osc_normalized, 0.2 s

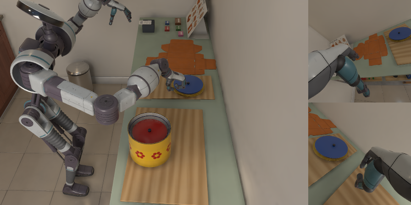R 819 9 175, -1 0 -100, 95 32 -1, 11, tips 24 36 133, 26 80 135, 9 54 93. L 403 554 370, 0 1 -100, -92 -38 0, 119, tips 21 14 152, 30 -130 154, 6 -130 154. Base. Camera 796 -1473 1373, -6 75 -66, 100 6 -2

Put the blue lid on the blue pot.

[0.105, 0.272, -0.076, 0.003, 0.004, 0.061, 0.81, 0.000, 0.000, 0.000, 0.000, 0.000, 0.000, 0.000, 0.000, 0.000, 0.000, 0.000, 0.000, 0.000, 0.000, 0.000, -1.00, 0.000, 0.000, 0.000, 0.000, 0.000, 0.000, 0.000, 0.000, 0.000, 0.000, 0.000, 0.000]
